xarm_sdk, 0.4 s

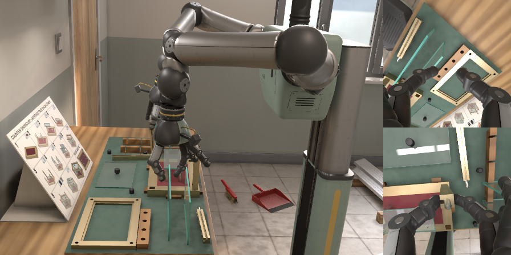R 516 -131 178, 21 2 -98, -1 -100 -2, 12, tips 0 -16 144, 23 78 145, 0 13 147, -23 87 141. L 457 385 218, 0 -1 -100, 82 57 0, 26, tips 0 23 145, 23 -102 129, 0 -21 146, -23 -99 132. Base. Camera 479 1323 656, -7 -95 -32, -100 6 5
right.set_servo_cartesian([515.7, -130.5, 177.8, -178.7, -12.0, -1.0])
right.set_gripper_position(79)
right.move_thumb(0.0, -16.2, 144.5)
right.move_index(23.0, 77.9, 144.9)
right.move_middle(0.0, 13.2, 146.7)
right.move_ring(-23.0, 87.0, 141.3)
left.set_servo_cartesian([457.3, 385.3, 218.4, -179.9, 0.4, 124.7])
left.set_gripper_position(173)
left.move_thumb(0.0, 22.8, 144.7)
left.move_index(23.0, -102.3, 129.1)
left.move_middle(0.0, -20.6, 146.3)
left.move_ring(-23.0, -99.3, 132.1)
base.move(0.0, 0.0, 0.0)

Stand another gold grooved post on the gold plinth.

right.set_servo_cartesian([508.4, -122.8, 176.6, -182.0, -15.0, -0.2])
right.set_gripper_position(0)
right.move_thumb(0.0, 2.4, 136.1)
right.move_index(23.0, 77.8, 144.9)
right.move_middle(0.0, -14.7, 131.8)
right.move_ring(-23.0, 89.2, 139.8)
left.set_servo_cartesian([457.2, 385.6, 218.3, -179.9, 0.4, 124.7])
left.move_thumb(0.0, 22.4, 144.6)
left.move_index(23.0, -102.0, 129.3)
left.move_middle(0.0, -21.6, 146.3)
left.move_ring(-23.0, -103.2, 128.4)
base.move(0.1, 0.0, 0.0)
